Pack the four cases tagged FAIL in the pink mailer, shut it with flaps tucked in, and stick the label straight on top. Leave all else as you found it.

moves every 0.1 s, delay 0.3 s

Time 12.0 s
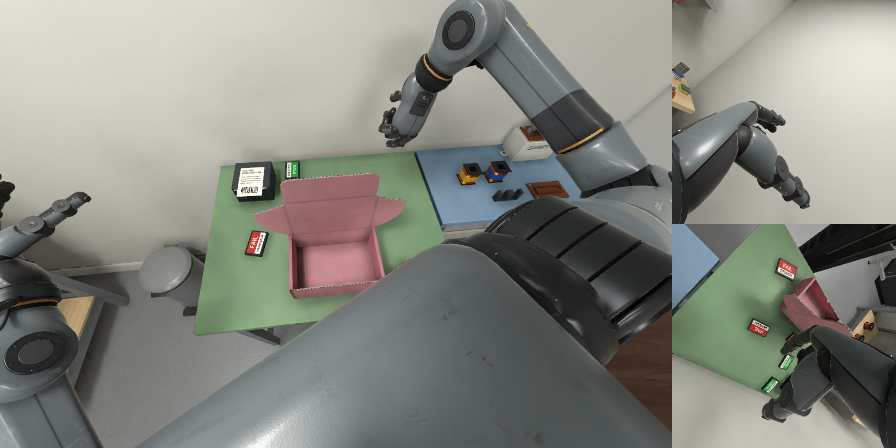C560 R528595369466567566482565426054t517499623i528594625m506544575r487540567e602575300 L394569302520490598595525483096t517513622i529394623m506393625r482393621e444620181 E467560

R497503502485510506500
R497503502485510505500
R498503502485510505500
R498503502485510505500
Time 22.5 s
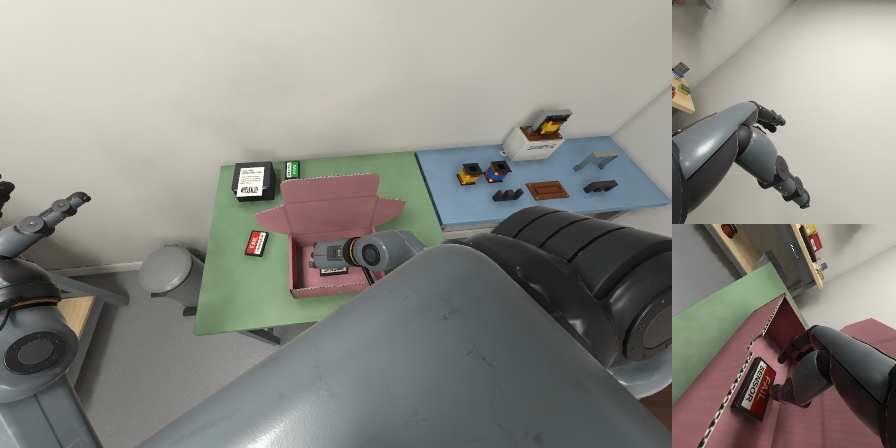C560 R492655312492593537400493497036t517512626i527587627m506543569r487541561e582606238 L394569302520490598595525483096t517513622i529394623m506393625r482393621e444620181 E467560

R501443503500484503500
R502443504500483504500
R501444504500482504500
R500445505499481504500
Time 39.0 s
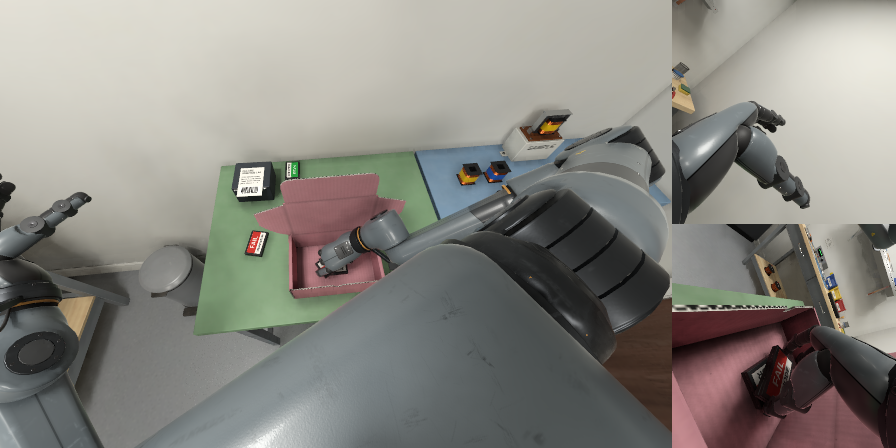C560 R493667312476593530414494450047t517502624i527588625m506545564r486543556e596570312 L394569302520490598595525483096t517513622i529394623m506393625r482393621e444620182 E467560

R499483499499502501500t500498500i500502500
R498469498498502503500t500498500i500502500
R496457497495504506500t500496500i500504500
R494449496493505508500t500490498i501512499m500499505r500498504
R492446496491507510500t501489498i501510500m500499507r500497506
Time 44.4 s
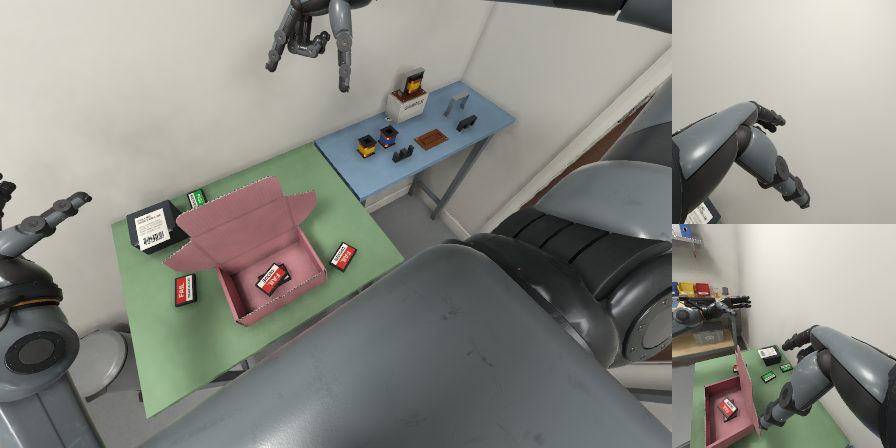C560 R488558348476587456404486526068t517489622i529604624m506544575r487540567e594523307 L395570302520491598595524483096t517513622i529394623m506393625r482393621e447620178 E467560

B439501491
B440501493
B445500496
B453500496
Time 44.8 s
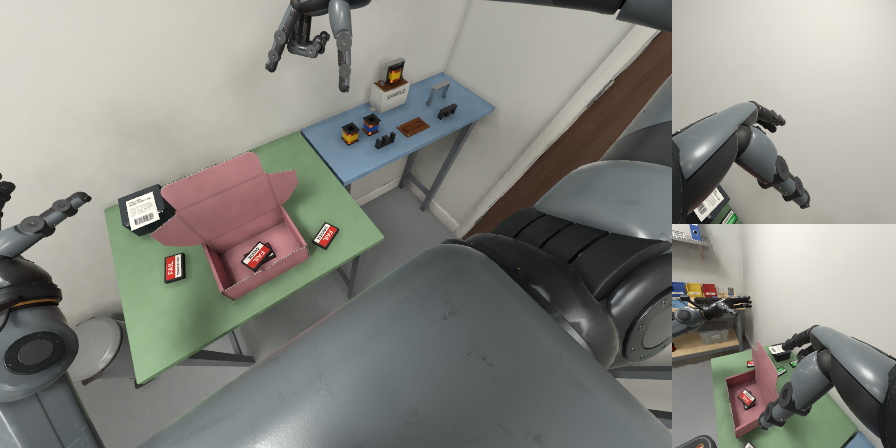C560 R488557348475587457404485526068t517489622i529604624m506544575r487540567e593523308 L394569303520490597595525483096t517513622i529394623m506393625r482393621e445620180 E467560

B464500496
B477500497
hold
hold
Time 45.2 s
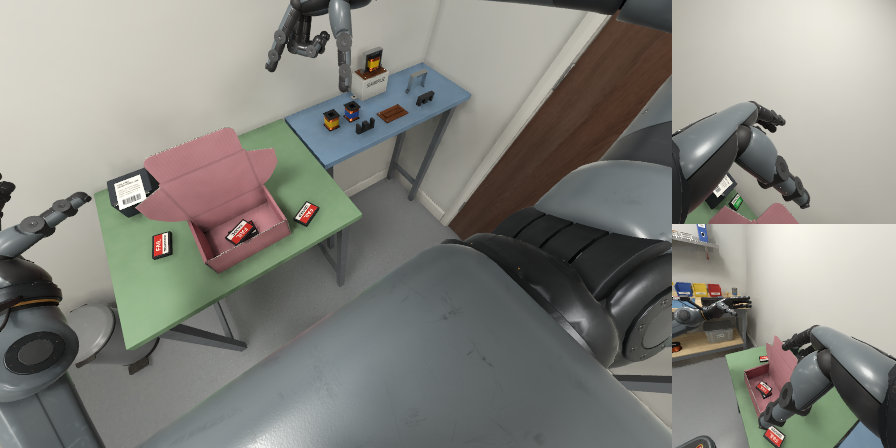C560 R488557349475587457405485526068t517489622i529604624m506544575r487540567e591523312 L394569303520490597595525483096t517513622i529394623m506393625r482393621e444620183 E467560

hold
hold
hold
hold
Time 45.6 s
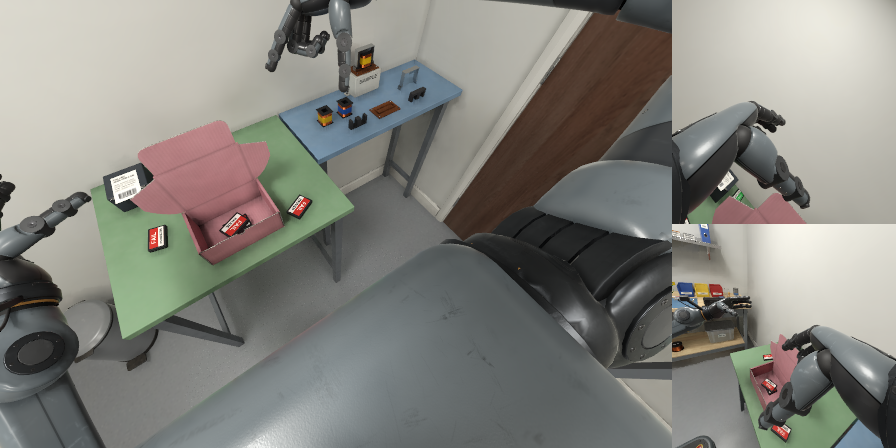C560 R488558348475587457404486526068t517489622i529604624m506544575r487540567e592523310 L394569302520490598595525483096t517513622i529394623m506393625r482393621e445620181 E467560

hold
hold
hold
hold
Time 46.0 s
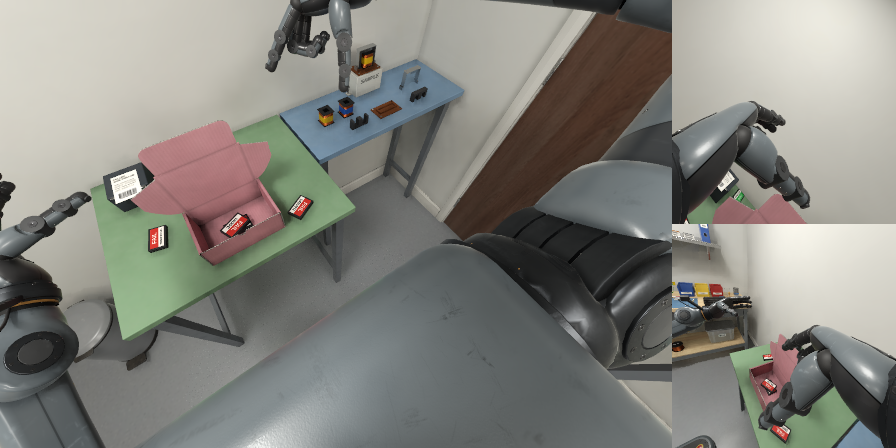C560 R488557348475587457404485526068t517489622i529604624m506544575r487540567e591523311 L394569303520490597595525483096t517513622i529394623m506393625r482393621e444620182 E467560

hold
hold
R500501499 L500501499
R500505500e500505500 L500505500e500505500
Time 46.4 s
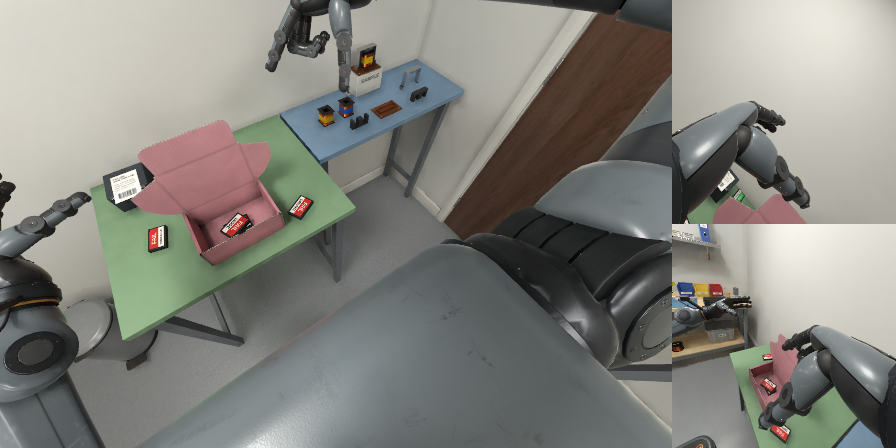C560 R488557348475587457404486526068t517489622i529604624m506544575r487540567e592523310 L394569302520490598595525483096t517513622i529394623m506393625r482393621e445620181 E467560

R500510501e500510500 L500510501e501511501
R500513501e500514500 L500513501e501515502
R500516500e500517500 L500516500e500517501
R500520499e500520500 L500520499e500520499
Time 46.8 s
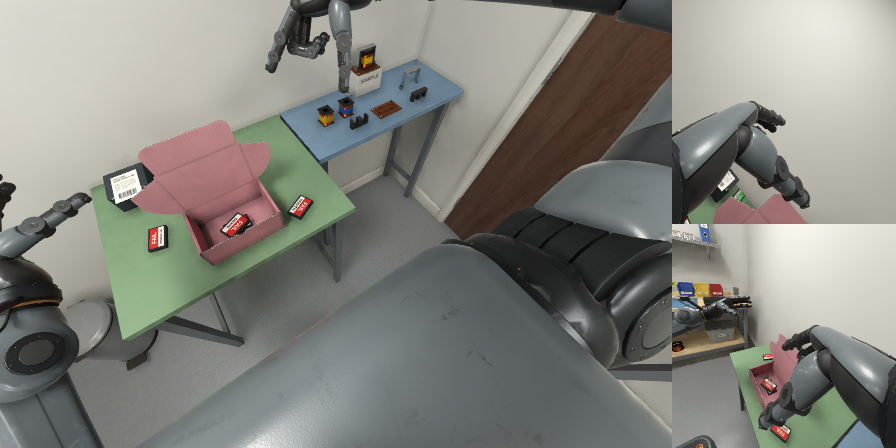C560 R488558348475587457404485526068t517489622i529604624m506544575r487540567e591524311 L394569302520490598595525483096t517513622i529394623m506393625r482393621e444621182 E467560

R500523499e500522500 L500523499e498520497
R500527500e500522500 L500527500e496519494
R500525500e500521500 L500525500e497519496
R500521500e500521500 L500522500e499521500
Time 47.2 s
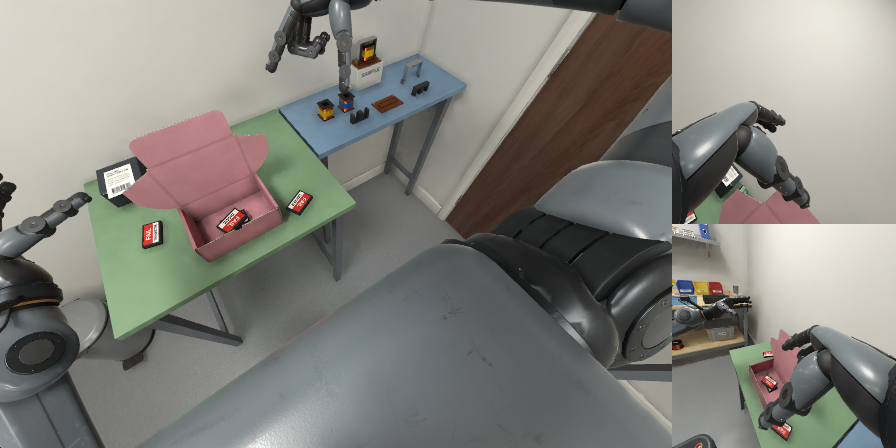C560 R488558348475587457404485526068t517489622i529604624m506544575r487540567e591523311 L394570302520490598595525483096t517513622i529394623m506393625r482393621e444620181 E467560

R500521500e500522500 L500521500e500522500
R500522500e500522500 L500521500e500521500
R500522500e500521500 L500522500e499521499
R500521500e500521500 L500521500e500521500
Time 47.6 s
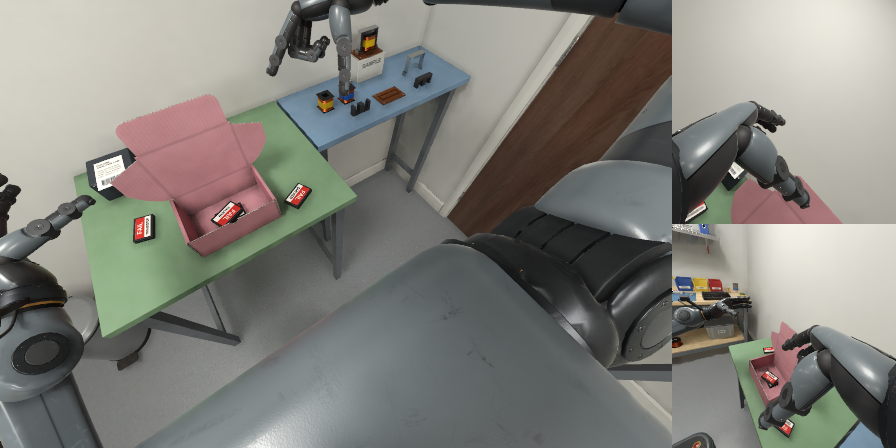C560 R488559348475587457404485526068t517489622i529604624m506544575r487540567e591523311 L394571302520490598595525483096t517513622i529394623m506393625r482393621e443619180 E467560

R500520499e500521500 L500520500e501521501
R500519500e500520500 L500519500e501521501
R500521500e500521500 L500521500e499521500
R500521500e500521500 L500521500e500522500
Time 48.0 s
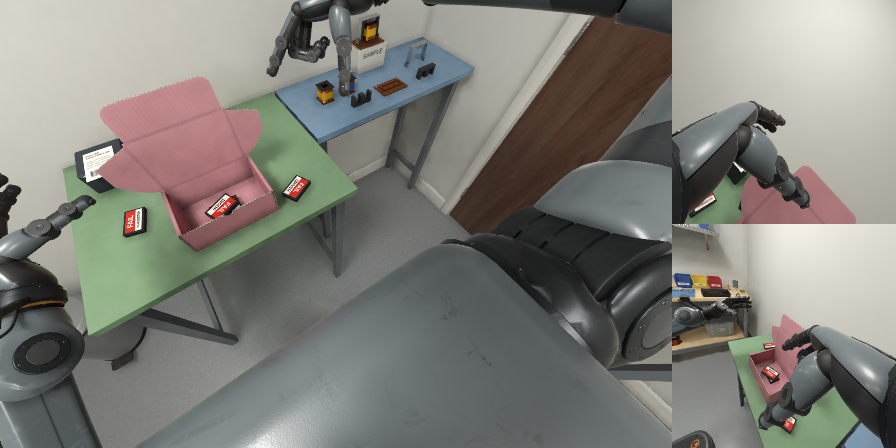C560 R488559348475587457404485526068t517489622i529604624m506544575r487540567e591524311 L394571302520490598595525483096t517513622i529394623m506393625r482393621e443620180 E467560

R500522500e500522500 L500522500e500521500
R500521500e500521500 L500521499e500521500
R500520500e500521500 L500520499e501522501
R500520499e500522500 L500520500e501522501
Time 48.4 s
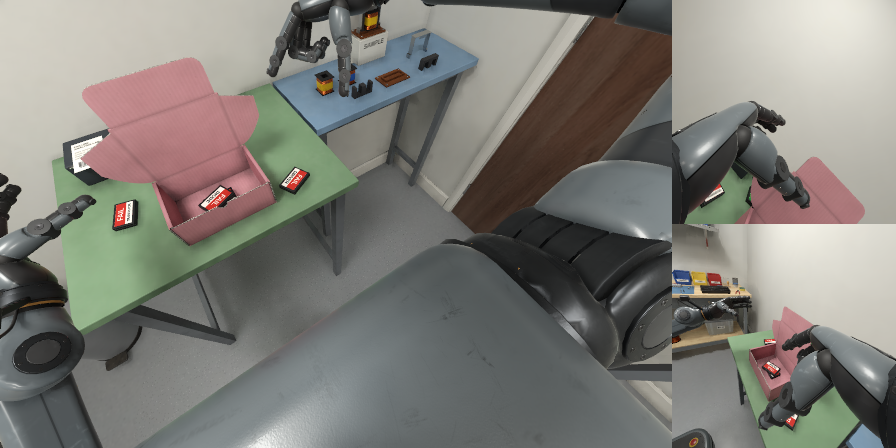C560 R488559348475587457404485526068t517489622i529604624m506544575r487540567e591524311 L394571302520490598595525483096t517513622i529394623m506393625r482393621e443620180 E467560

R500521500e500522500 L500520500e500521501
R500521500e500521500 L500522500e500521500
R500522500e500521500 L500522500e499521499
R500520500e500521500 L500521500e500521501
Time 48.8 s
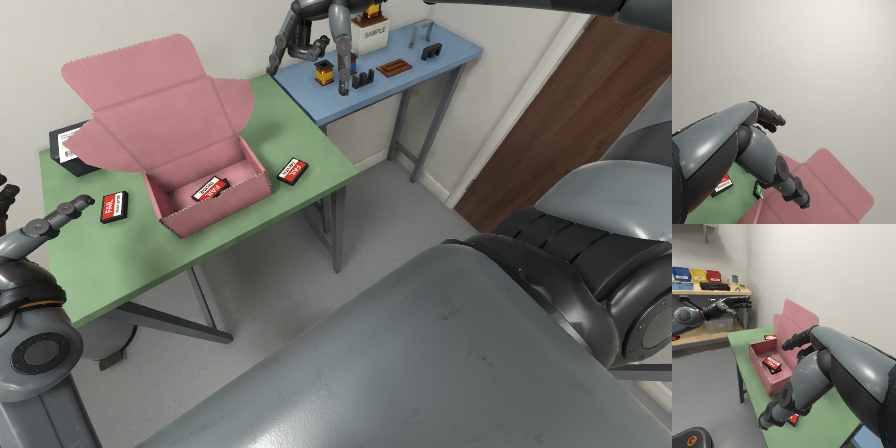C560 R488559348475587457404485526068t517489622i529604624m506544575r487540567e591523311 L394571302520490598595525483096t517513622i529394623m506393625r482393621e443619180 E467560

R500520500e500521500 L500520500e501522501
R500522500e500521500 L500521500e500521500
R500522500e500521500 L500522500e499521500
R500521500e500522500 L500522500e500521500
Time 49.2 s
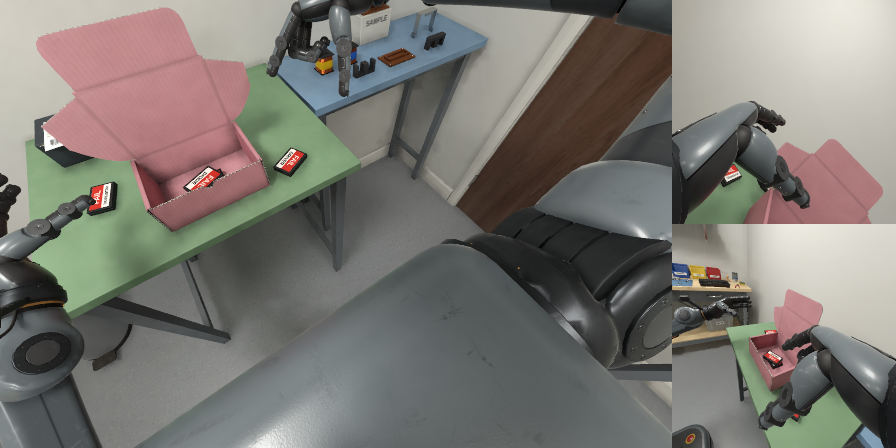C560 R488559348475587457404485526068t517489622i529604624m506544575r487540567e591524311 L394571302520490598595525483096t517513622i529394623m506393625r482393621e443620180 E467560

R500520499e500521500 L500521500e500521500
R500521500e500521500 L500520500e500521501
R500519500e500521500 L500520500e501521501
R500521500e500521500 L500520500e501521501
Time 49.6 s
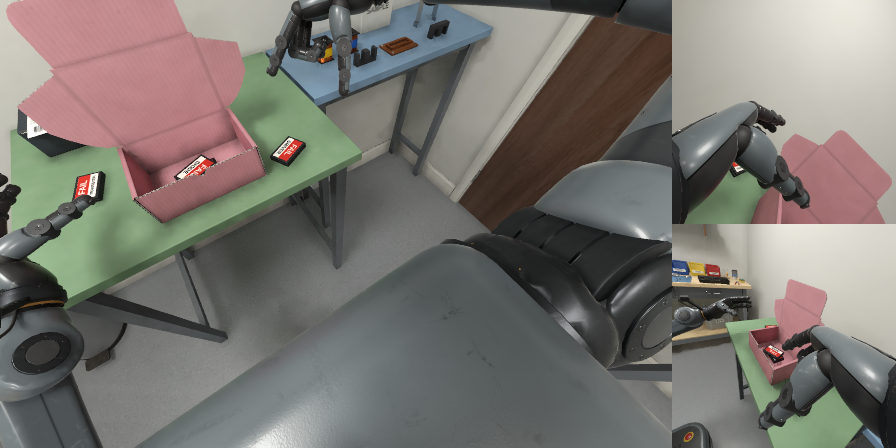C560 R488559348475587457404486526068t517489622i529604624m506544575r487540567e591524311 L394571302520490598595525483096t517513622i529394623m506393625r482393621e443620180 E467560

R500520500e500520500 L500520500e501521501
R500518500e500520500 L500518499e502522503
R500514499e500520500 L500514499e504523506
R500510500e500515500 L500510500e503517505
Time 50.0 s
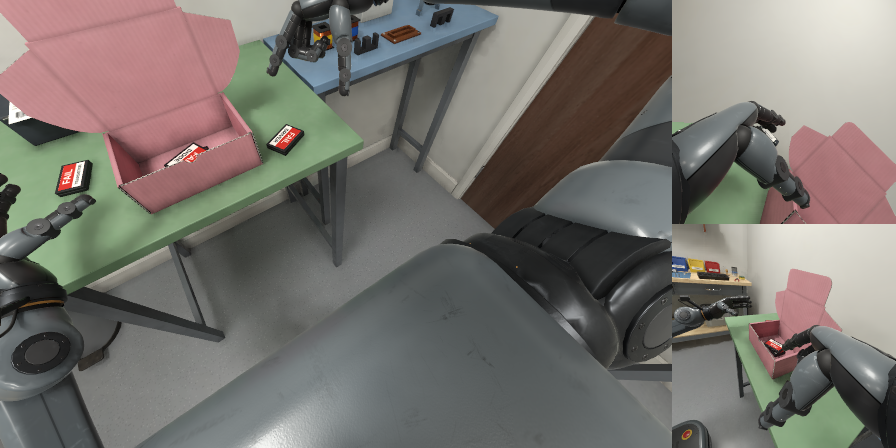C560 R488559348475587457404485526068t517489622i529604624m506544575r487540567e591524311 L394571303520490598595525483096t517513622i529394623m506393625r482393621e443621180 E467560

R500506500e500507500 L500506500e501508502
Re500502500
hold
hold
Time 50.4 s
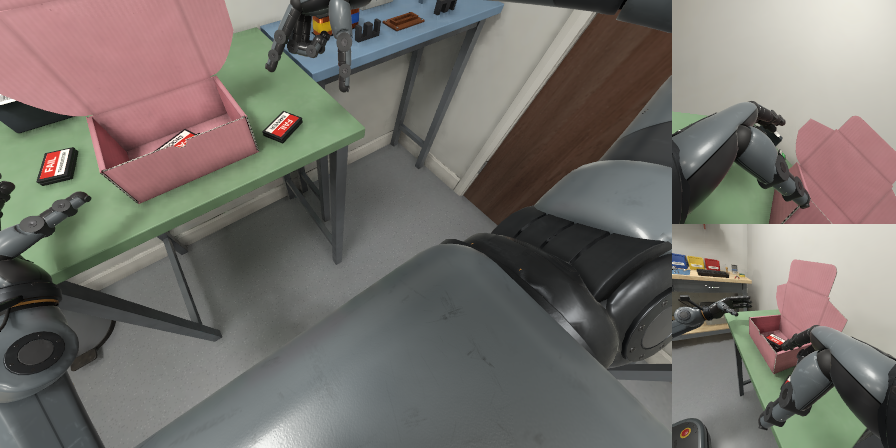C560 R488557348475587457404486526068t517489622i529604624m506544575r487540567e591523310 L394569302520490597595525483096t517513622i529394623m506393625r482393621e445620182 E467560

hold
E501499
E516485
E545459
E579430
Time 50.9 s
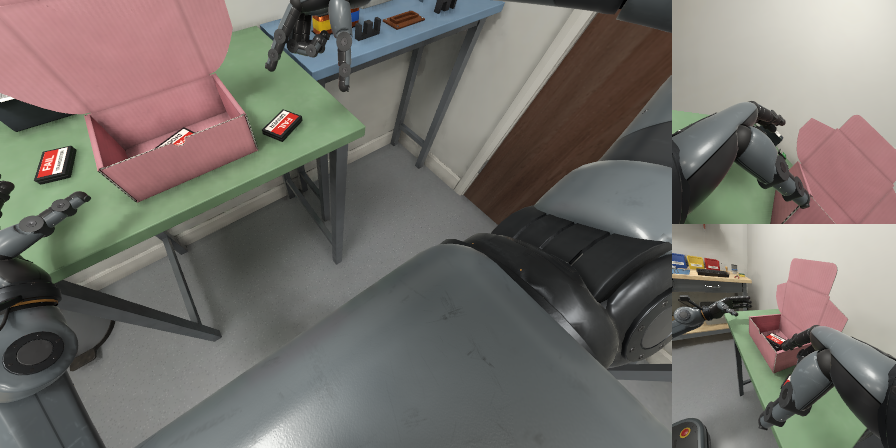C560 R488557348475587457404485526068t517489622i529604624m506544575r487540567e591523310 L394569302520490597595525483096t517513622i529394623m506393625r482393621e445620182 E467560

E603409
E608405
E591419
E558448
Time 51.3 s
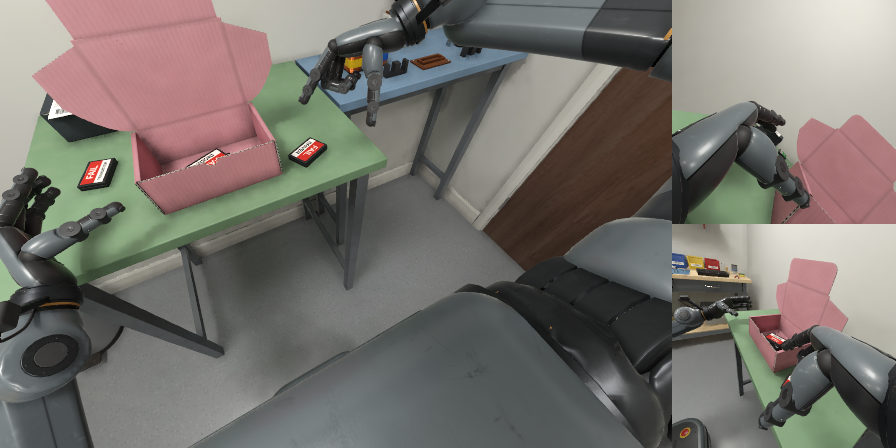C546 R519562344465587465415485550068t517489622i529604624m506544575r487540567e609528280 L416574324545490589588525459096t517513622i529394623m506393625r482393621e433625195 E482546

hold
hold
hold
hold
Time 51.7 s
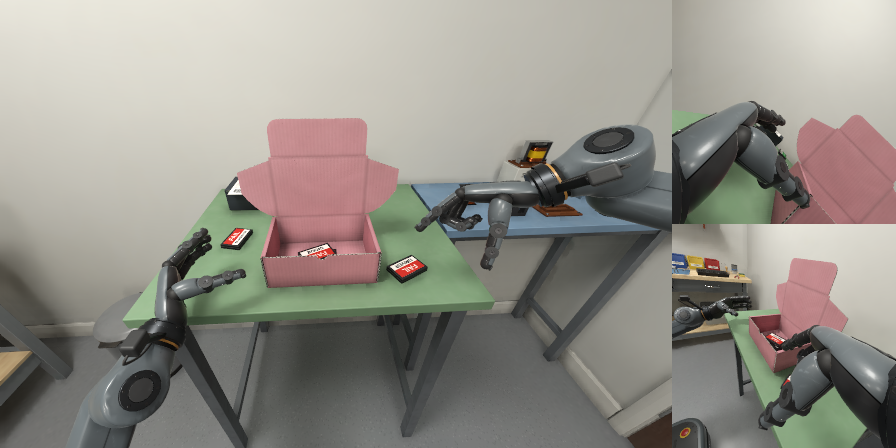C531 R552568331456587477433485573068t517489622i529604624m506544575r487540567e619533243 L448579342569490572571525434096t517513622i529394623m506393625r482393621e426631214 E499531

hold
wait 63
R496508503498505498500t500509501i499492501
R493517508497511497500
R491529516497514495500
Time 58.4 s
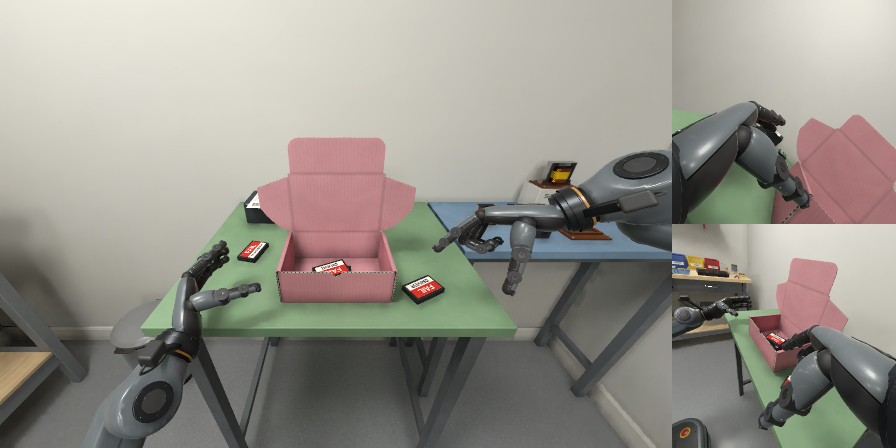C530 R554568330455587478435486575067t517489622i529603624m506544575r487540567e619534241 L451580343571490570570525433096t517513622i529394623m506393625r482393621e426631215 E500530

R491536524498515493500t500504501i500498500
R491532534497515492500t500501500i500498500
R491523541495515493500
R493518538495513495500
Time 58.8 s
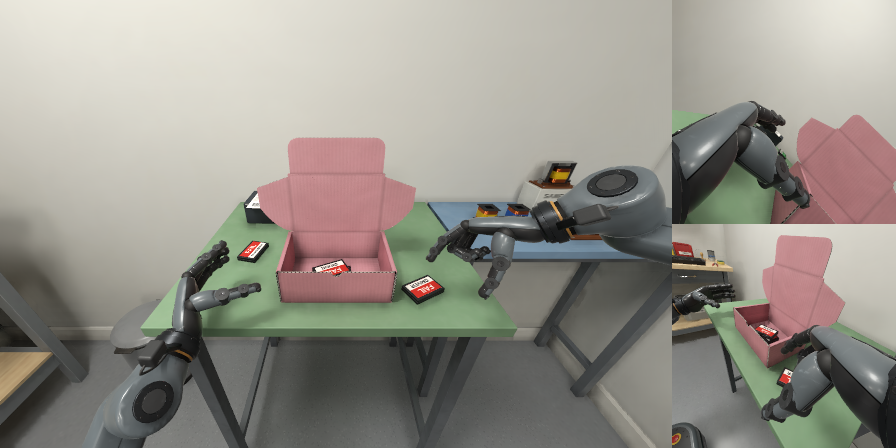C530 R551579336458589482449493586055t517498623i528596625m506544575r487540567e617531245 L451580343571490570570525433096t517513622i529394623m506393625r482393621e426631215 E500530

R495516529496510497500
R498509515498506499500
R500503505
hold
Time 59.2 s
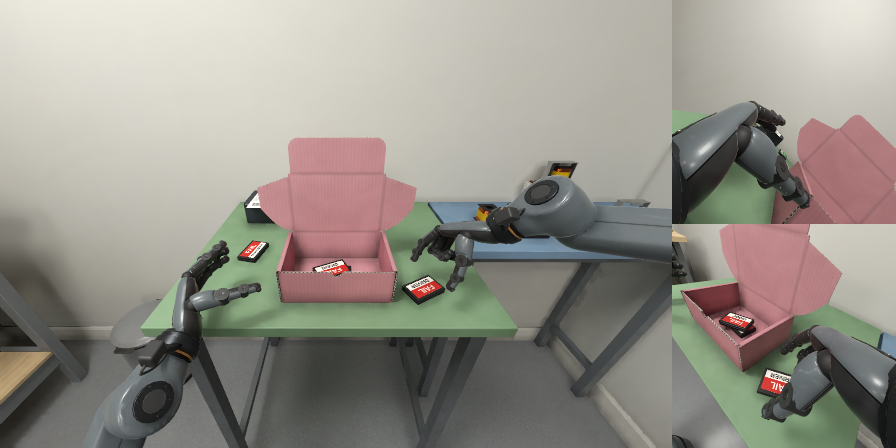C530 R548588351461590482465504594053t517499623i528594625m506544575r487540567e607523258 L451580343571490570570525433096t517513622i529394623m506393625r482393621e426631215 E500530

hold
hold
hold
R501511500t500503500i500499500
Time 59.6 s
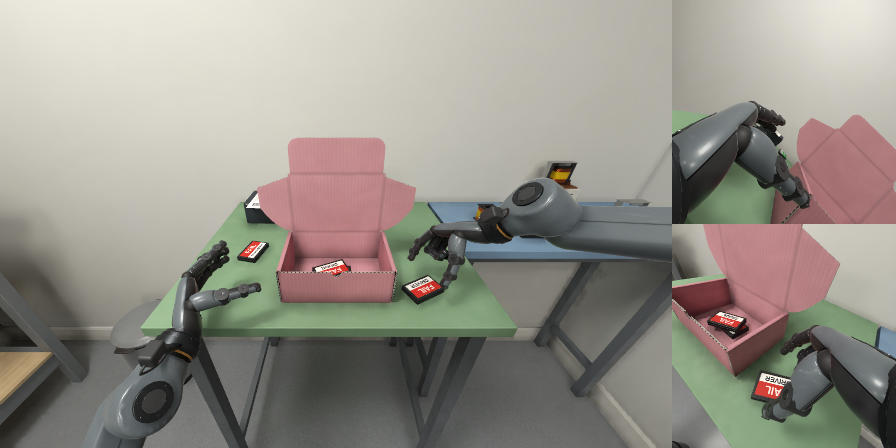C530 R548589353461590482467504594053t517499623i528594625m506544575r487540567e606522259 L451580343571490570570525433096t517513622i529394623m506393625r482393621e426631215 E500530

R502523501t500508501i500495501m500500499r500500499
R502525501t500502500i500499500m500500499r500499500
R501521501t499499500m500500501r500500501
R500517500i500501499m500500501r500500501e497500506
R500515500
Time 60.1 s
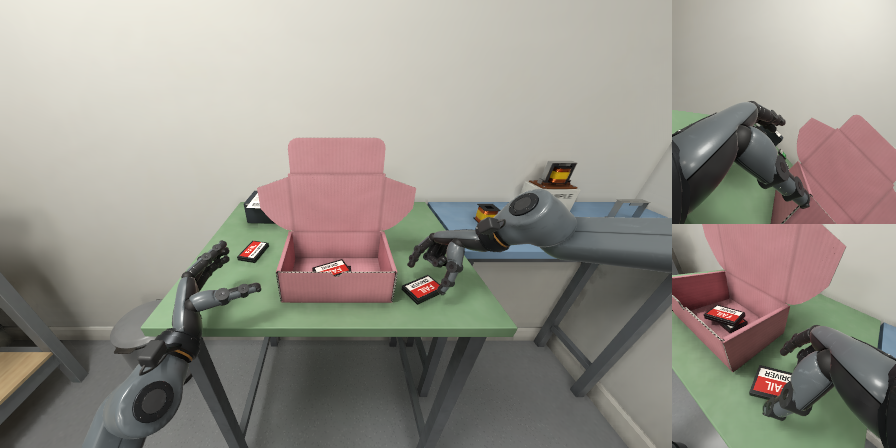C530 R549596353461590482467505594047t517504624i528591626m506544574r487540566e606524261 L451580343571490570570525433096t517513622i529394623m506393625r482393621e426631215 E500530

R500509500t500499500
hold
hold
hold
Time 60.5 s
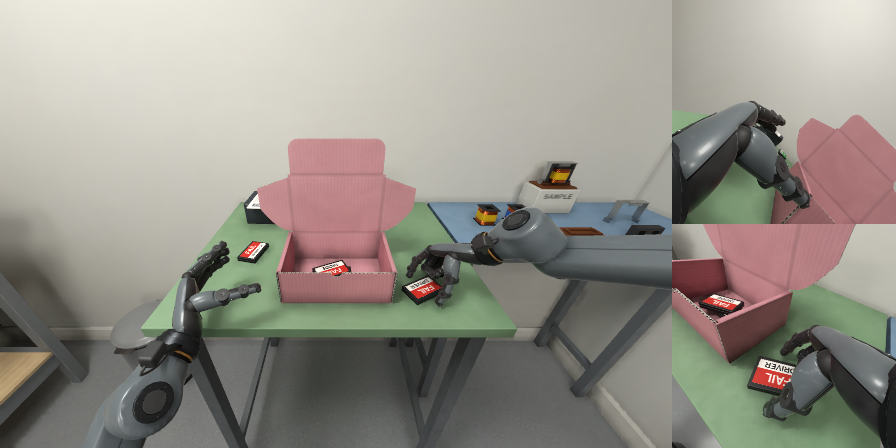C530 R549603353461590482467504594051t517500624i528592625m506544575r487540567e605525263 L451580343571490570570525433096t517513622i529394623m506393625r482393621e425631215 E500530

Rt500503500i500496500
R500501500t500508500i499491500
R500502500t500512500i499487500
Rt500512500i499487500
Rt499512500i499488500
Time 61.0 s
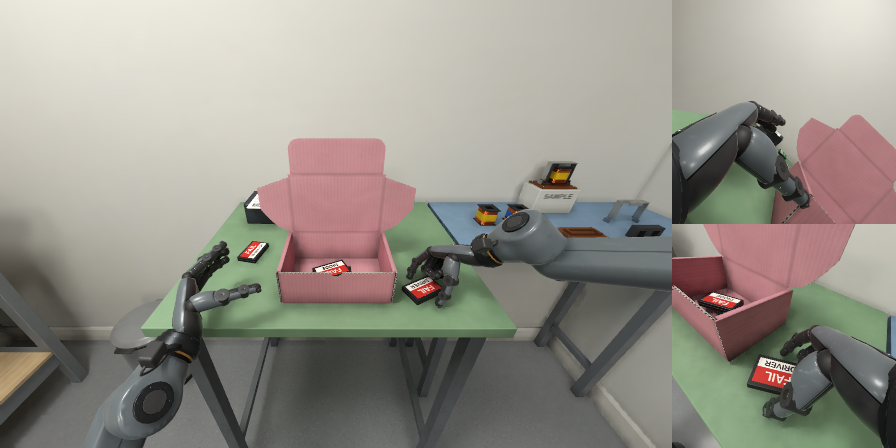C530 R549603353461590482467504594047t517502624i527588625m506544575r487540567e605525263 L451580343571490570570525433096t517513622i529394623m506393625r482393621e425631215 E500530

Rt499511500i500495500
Rt499500500i500500501
Rt499503500i500496499m500500499r500500499
R501501501t499508499i499490498m500500497r500500497
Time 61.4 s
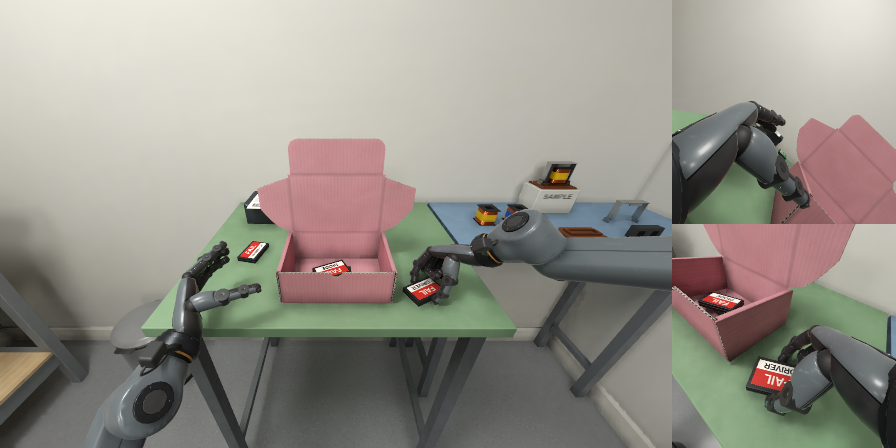C530 R549603353461590482467505594033t518510624i526576625m506544575r487540567e605525264 L451580343571490570570525433096t517513622i529394623m506393625r482393621e425631215 E500530

R503489500502502501500t500513499i499487497
R507475500505504502500i499489498m500500497r500500497
R513467499509507505500t502515499i499486498m500500497r500500497
R517470499512509507500m500500497r500500497
R519476500513511508500i499486497m500500497r500500497
